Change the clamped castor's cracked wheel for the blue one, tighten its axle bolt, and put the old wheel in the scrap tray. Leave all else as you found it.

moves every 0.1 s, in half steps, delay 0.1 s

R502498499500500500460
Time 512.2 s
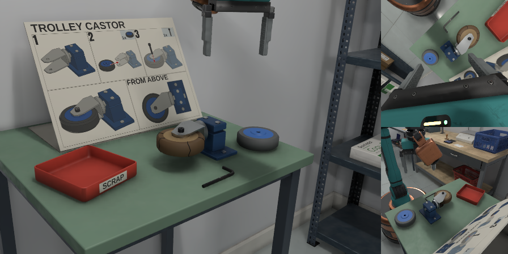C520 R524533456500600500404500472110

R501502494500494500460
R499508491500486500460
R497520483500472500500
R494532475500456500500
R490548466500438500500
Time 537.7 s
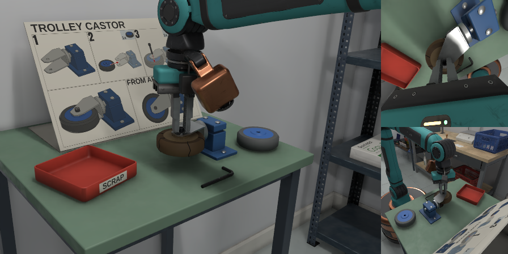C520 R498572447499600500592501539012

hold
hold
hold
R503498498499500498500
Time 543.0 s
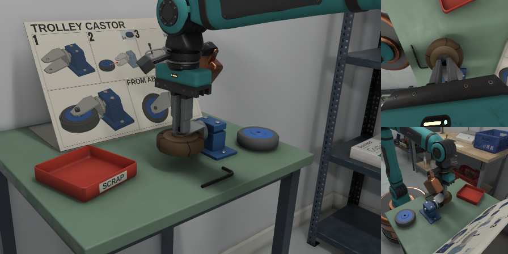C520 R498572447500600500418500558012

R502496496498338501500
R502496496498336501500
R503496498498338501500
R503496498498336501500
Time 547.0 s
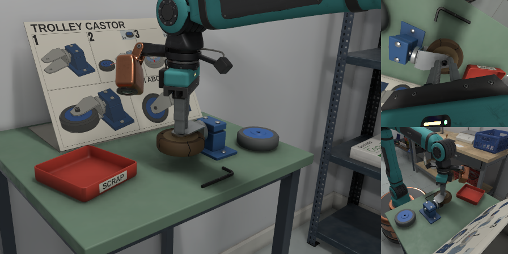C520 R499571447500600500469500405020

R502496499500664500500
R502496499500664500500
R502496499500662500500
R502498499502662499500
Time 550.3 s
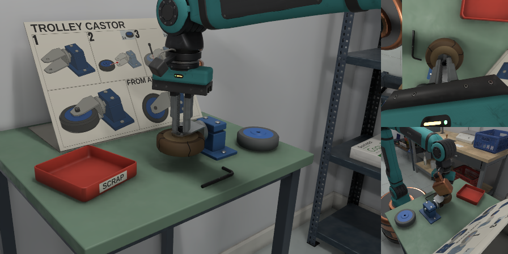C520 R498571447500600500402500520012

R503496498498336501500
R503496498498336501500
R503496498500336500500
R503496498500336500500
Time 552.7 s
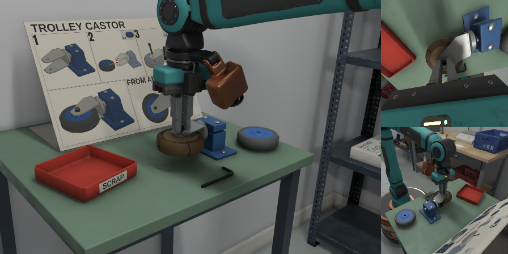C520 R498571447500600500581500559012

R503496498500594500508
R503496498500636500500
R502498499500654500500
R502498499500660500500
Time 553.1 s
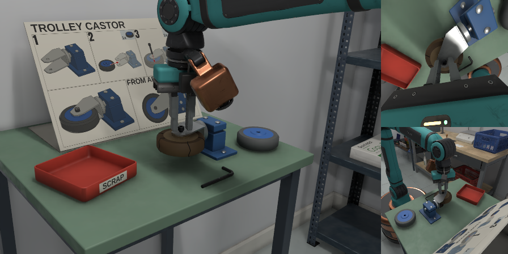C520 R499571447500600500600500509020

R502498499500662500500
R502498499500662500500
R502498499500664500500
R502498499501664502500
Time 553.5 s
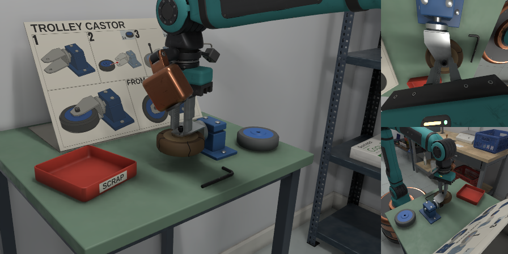C520 R498571447501600500574499432020

R503498498501664502500
R503496498501662502500
R503496498501662502500
R502496499500662500500
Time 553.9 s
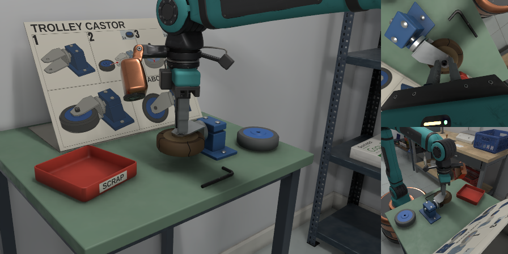C520 R499571447500600500509500400020

R502498499500664500500
R502498499500664500500
R502498499500664500500
R503498498502662499500
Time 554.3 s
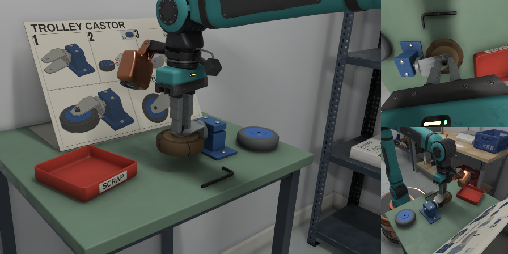C520 R498571447500600499425500434020

R502498499502662499500
R502498499502662499500
R502496499500662500500
R502496499500664500500
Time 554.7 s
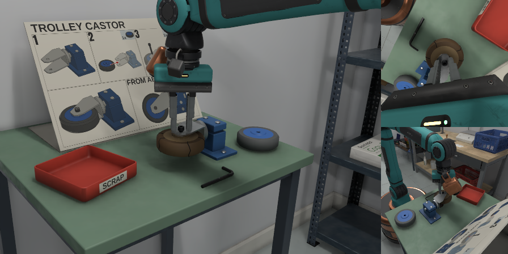C520 R498571447500600500400500500020

R503496498500664500500
R502498499502664499500
R502498499502662499500
R502498499502662499500
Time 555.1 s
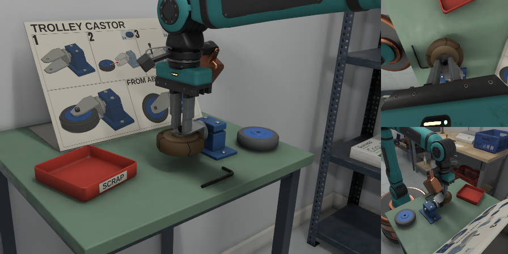C520 R499571447500600500433500575020

R502498499500662500500
R503496498500662500500
R502496499500656500500
R502496499500618500500
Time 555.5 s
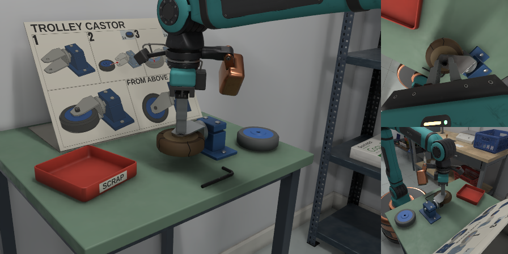C520 R498571447500600500510500599020

R502498499
hold
R503498498500510500480
hold
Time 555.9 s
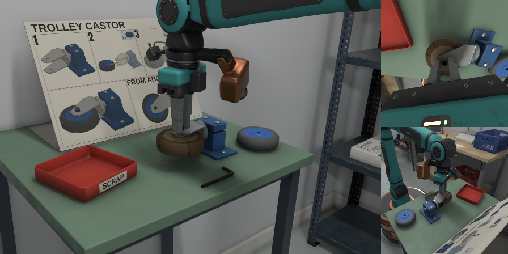C520 R498571447500600500549500587019

hold
hold
R502496499498492501500
R502496499498454501500
R502496499500408500500
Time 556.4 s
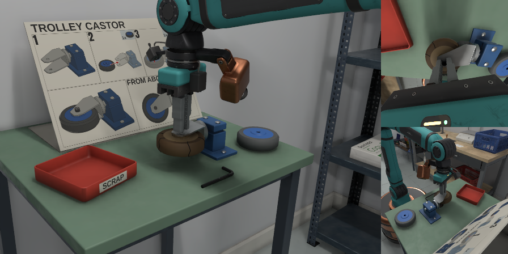C520 R498571447500600500549500587012

R502496499500370500500
R502496499500350500500
R502496499500342500500
R503496498501338502500
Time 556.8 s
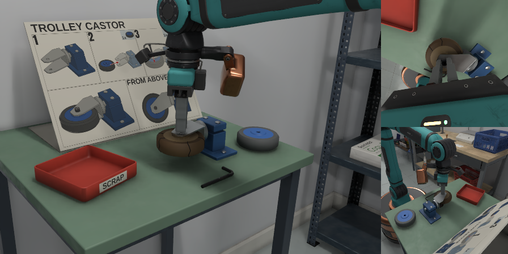C520 R498571447500600500488500599012

R503496498501338502500
R503496498501338502500
R503496498500338500500
R502496496500336500500
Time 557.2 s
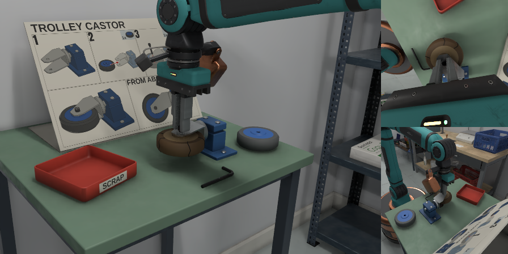C520 R498571447500600500419500558012

R502496496500336500500
R502496496498336501500
R503496498498338501500
R503496498498338501500
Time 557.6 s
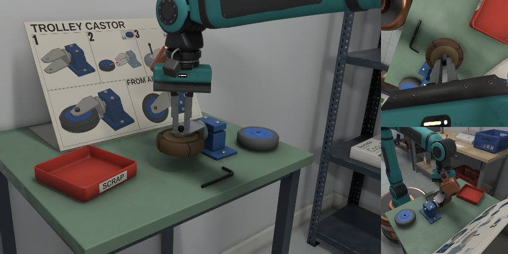C520 R498571447500600500402500478012

R503496498498338501500
R503496498500336500500
R503496498500336500500
R503496498500336500500
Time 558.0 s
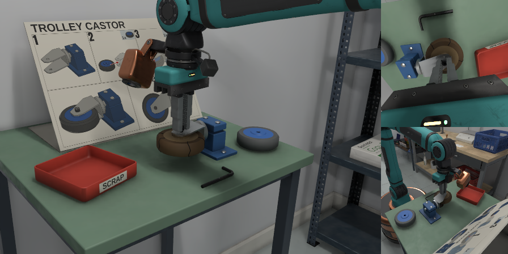C520 R498571447500600501450501413012

R503496498499338498500
R503496498499338498500
R503496498499338498500
R503496498499336498500
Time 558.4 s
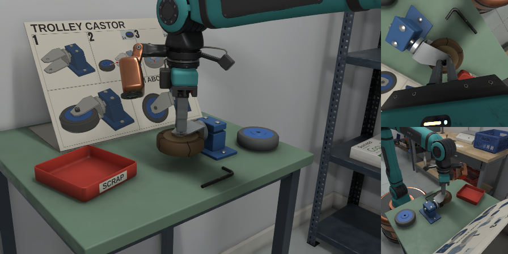C520 R498571447500600501531501405012

R503496498499336498500
R503496498499336498500
R503496498499338498500
R503496498500338500500
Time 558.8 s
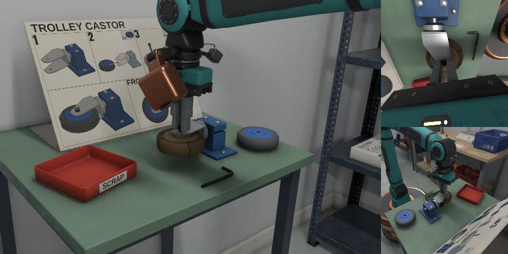C520 R498571447500600501587500450012

R503496498500338500500
R503496498500344500500
R503496498500382500500
hold
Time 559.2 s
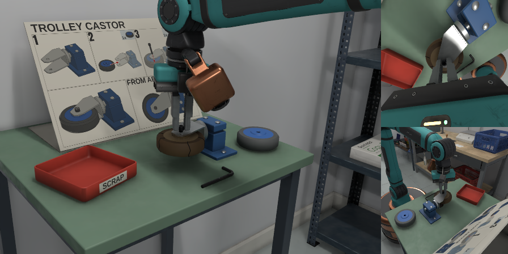C520 R498571447499600500592501539012

hold
hold
hold
hold
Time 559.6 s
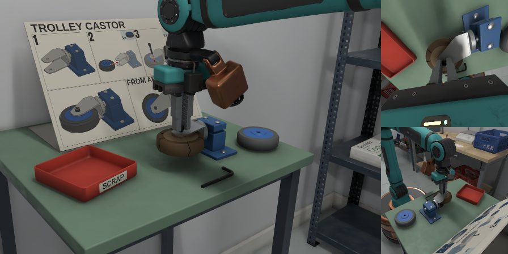C520 R498571447499600500582501558012

R502496499500542500510
R502496499500584500508
R502498499500622500500
R502498499500638500500
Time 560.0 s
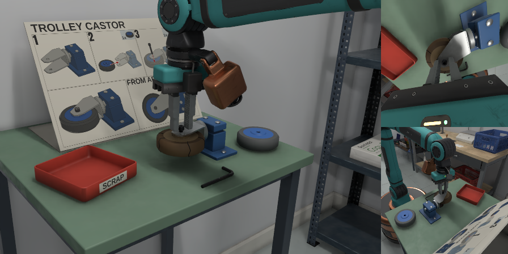C520 R498571447499600500592500539020

R502498499500644500500
R503498498500646500500
R503498498500648500500
R503498498500648500500
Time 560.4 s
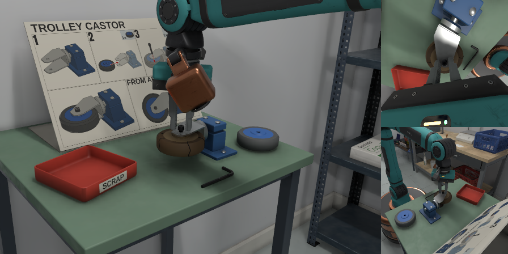C520 R498571447500600500597500477020

R502498499500648500500
R502496499500640500500
R502496499500606500500
hold
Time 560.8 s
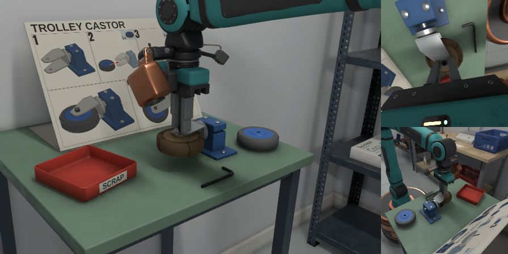C520 R498571447501600500548500412020

R503498498501530502500
R503498498501510502480
hold
hold
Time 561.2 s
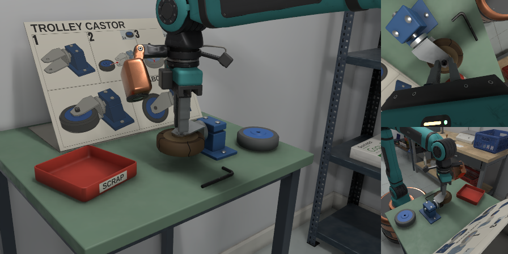C520 R498571447500600500529500404013

hold
R503498498500492500500
R503496498500458500500
R503496498500416500500
R503496498500382500500
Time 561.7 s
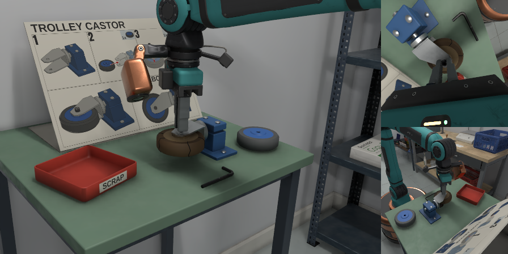C520 R498571447500600500533500406012

R503494498500362500500
R503494498500354500500
R503494498499352498500
R503492498499352498500
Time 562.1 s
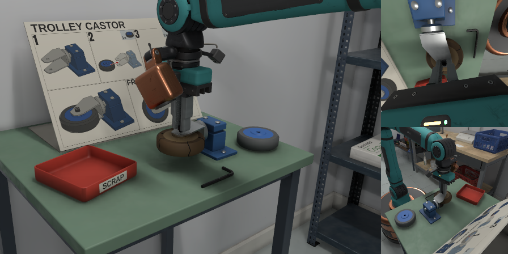C520 R498571447500600501582501443012

R503492498499352498500
R503492498500352500500
R503492498500358500500
R503492498500394500500
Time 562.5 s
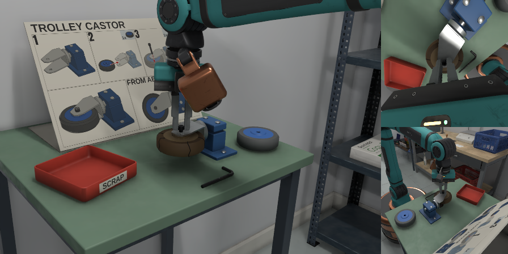C520 R498571447500600500599500515012

R502496499500436500500
hold
hold
hold
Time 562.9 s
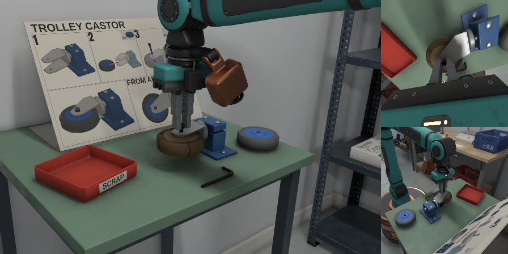C520 R498570447500600500582500557012

hold
R502476499
R502450499
R502420499
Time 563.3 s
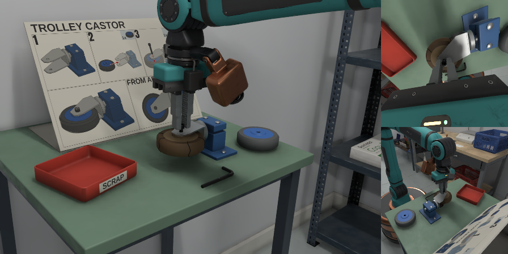C520 R498569447500600500582500558012

R500402500500502500500
R491416513500516500500
R479442527500534500500
R462492548500558500500
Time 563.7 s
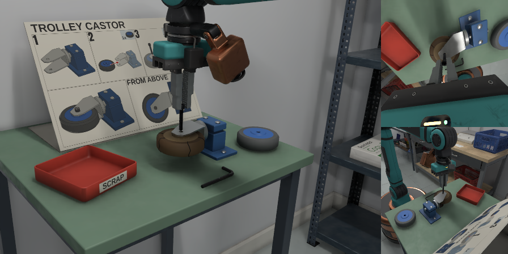C520 R498558447500600500582500557012

R451534564500576500500
R443564571500586500500
R443576571500586500500
R449576565501578502500
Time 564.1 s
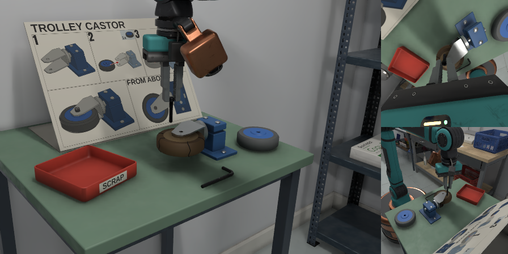C520 R492559455500600500596500527012

R458574553501566502500
R473568536501544502500
R486564518
R495552508
